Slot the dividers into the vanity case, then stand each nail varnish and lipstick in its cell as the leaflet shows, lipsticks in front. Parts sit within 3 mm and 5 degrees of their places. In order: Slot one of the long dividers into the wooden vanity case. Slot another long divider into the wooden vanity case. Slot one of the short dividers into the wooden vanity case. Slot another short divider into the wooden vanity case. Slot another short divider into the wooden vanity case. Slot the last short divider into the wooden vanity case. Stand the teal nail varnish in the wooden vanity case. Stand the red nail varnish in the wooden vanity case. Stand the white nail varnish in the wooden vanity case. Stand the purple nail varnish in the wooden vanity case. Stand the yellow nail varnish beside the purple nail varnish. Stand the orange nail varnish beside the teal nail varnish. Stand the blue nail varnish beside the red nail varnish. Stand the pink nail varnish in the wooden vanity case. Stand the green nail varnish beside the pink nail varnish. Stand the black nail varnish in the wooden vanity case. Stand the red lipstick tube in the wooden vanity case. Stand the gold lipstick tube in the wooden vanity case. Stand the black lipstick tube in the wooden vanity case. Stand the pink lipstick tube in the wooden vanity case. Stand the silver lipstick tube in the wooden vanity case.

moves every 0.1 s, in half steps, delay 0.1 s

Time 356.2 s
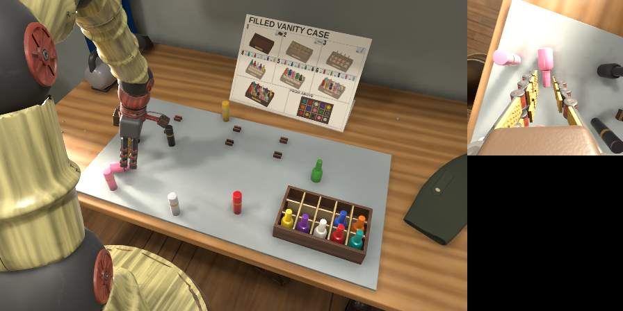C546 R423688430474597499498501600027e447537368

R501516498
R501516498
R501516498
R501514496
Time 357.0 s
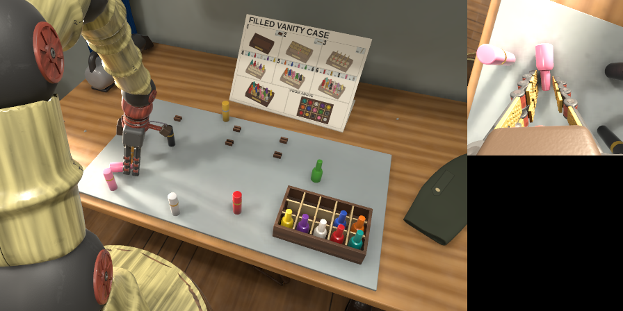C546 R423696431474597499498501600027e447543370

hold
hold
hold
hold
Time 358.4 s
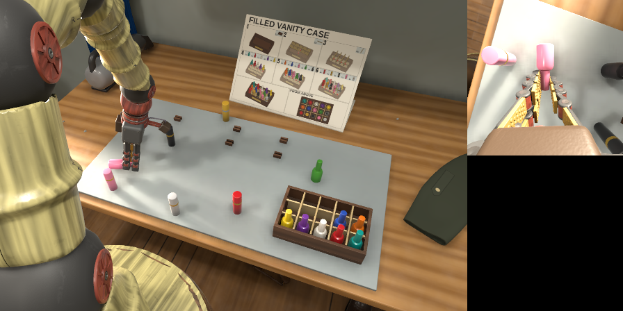C546 R423692431474597499498500600015e447541370

R499420497
R501402496500500500500
R503394499499500497500
R504406500498500493500
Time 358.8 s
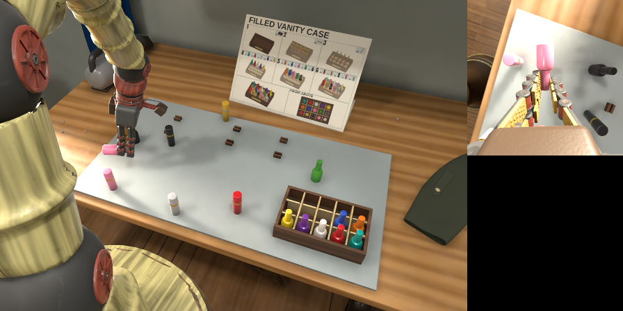C546 R423675431474597500498500600015e447530363

R506440502497502481500
R506474502497502469500
R504494501498502462500
R504496501496504460500
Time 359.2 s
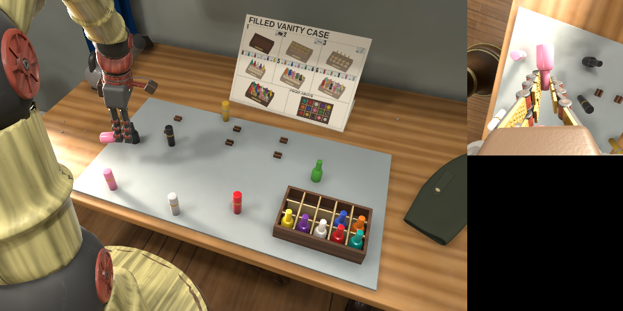C546 R424664431490600498499501600015e444521359

R506494500498504461500
R508492501498504461500
R508494501498504461500
R507496503498502461500
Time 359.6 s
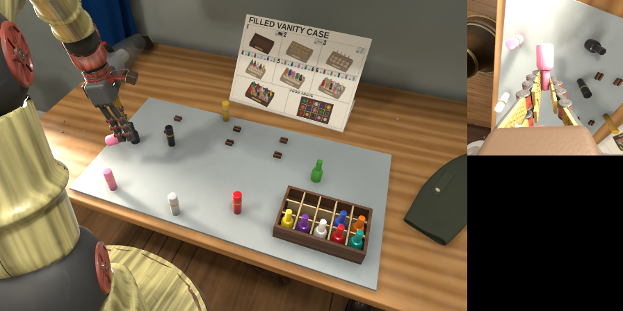C546 R426664432518598496503504600015e435522360

R507496503498502461500
R508496501498504461500
R508496501498504461500
R506496500498502461500
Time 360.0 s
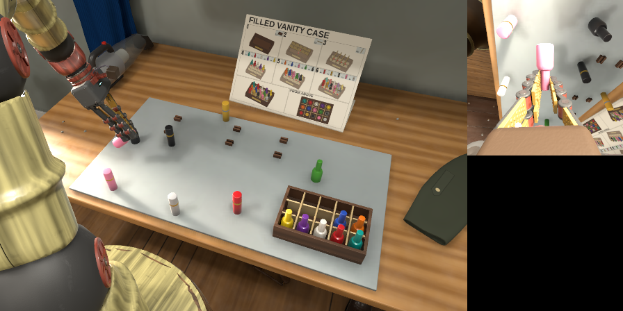C546 R427663433545589493506504600015e426529364

R506496500498502461500
R507498498498504461500
R508498501498504461500
R508498501498502461500
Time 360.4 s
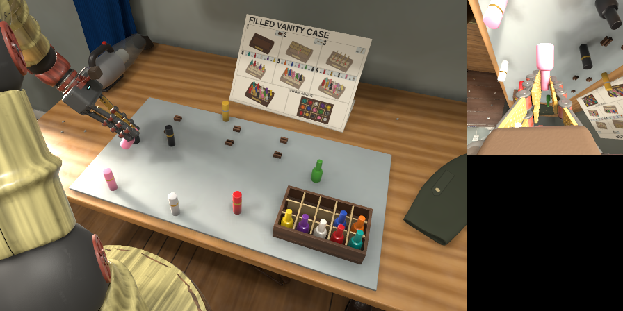C546 R428663433565575491509504599015e417539369

R507498498498502461500
R507498498498504461500
R507498498498504461500
R507500498498502461500
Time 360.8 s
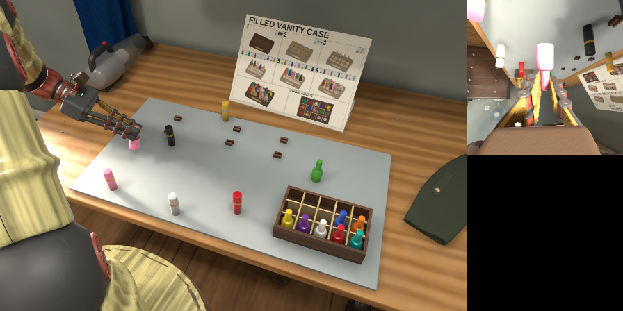C546 R430663434585551487513502599015e409553375

R507502498498502462500
R507510498497502464500
R504544500498502478500
R505580498499500491500
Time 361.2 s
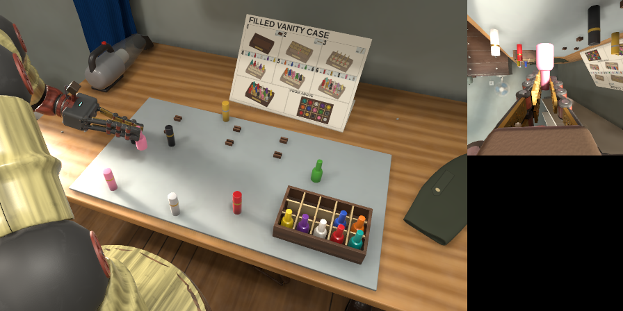C546 R431665435595528485516501599015e403570379

R505578498501498498500
R503554497
R500524494
R502506494
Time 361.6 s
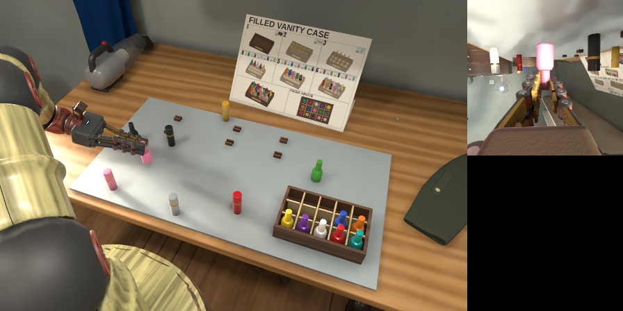C546 R431680435596525485516500599015e402586381

R501498496
hold
hold
R501496498
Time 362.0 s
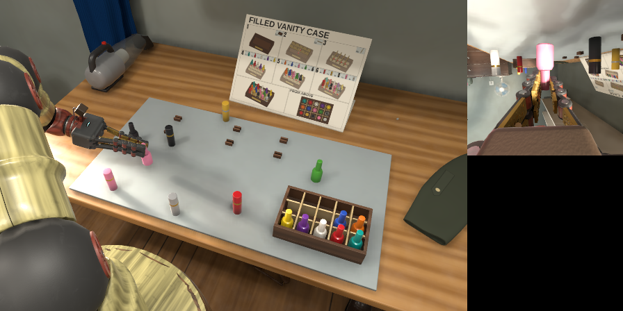C546 R431680435595526485515500599015e402586381

R501500498
R501508498497500501500
R501514496495500502500
R501516496495500502500
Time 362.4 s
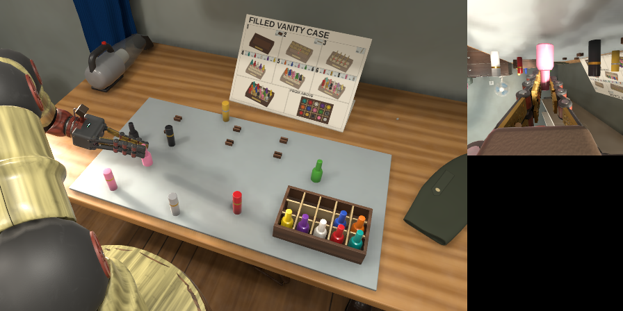C546 R431682435595526485516502599015e402587381

R501512498
R501506498
hold
R501500496
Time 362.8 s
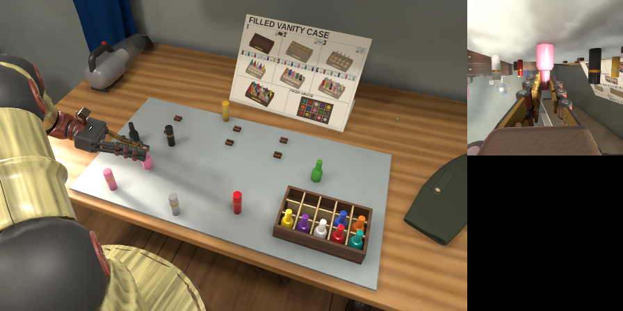C546 R431685435595527484516504599015e402591382

R501500496500500500516
hold
hold
hold
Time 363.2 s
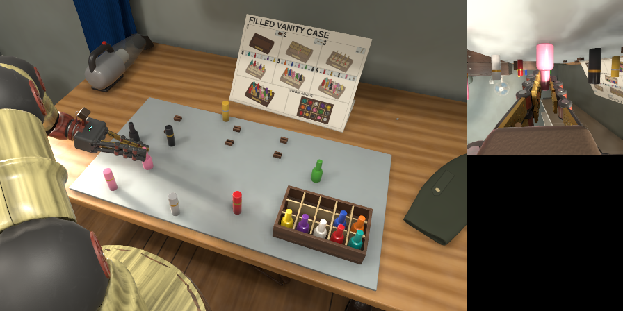C546 R431685435595526484516504599015e402591382

hold
hold
hold
hold
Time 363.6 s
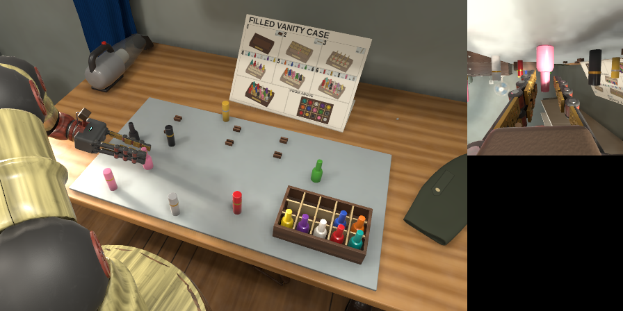C546 R431685435595526484516504599031e402591382

R501496496
hold
hold
R489488500
R476482501
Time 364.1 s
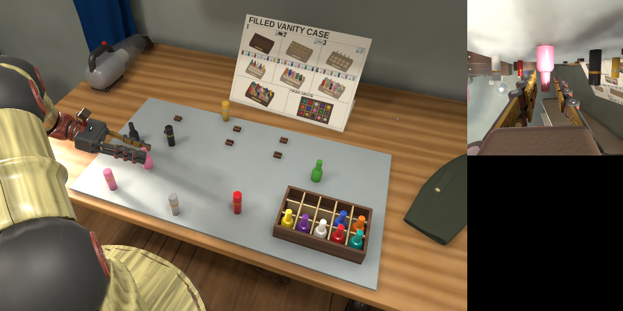C546 R431685435595526484516504599031e402591382

R467476502e486518492
R470472501
R478458502
R487446501499500502505
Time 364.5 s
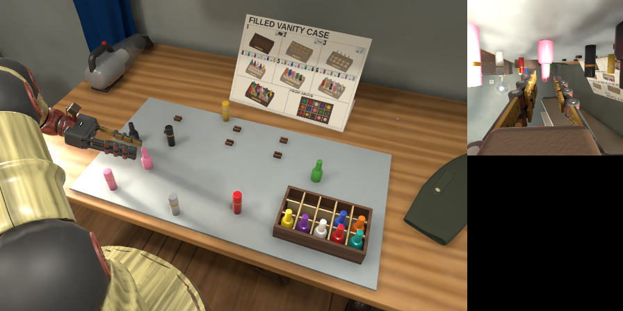C546 R424681436595526484515504599031e400591380

R501454498501500513500
R511472494505502526500
R513484494508502533500
R510492495507502537500
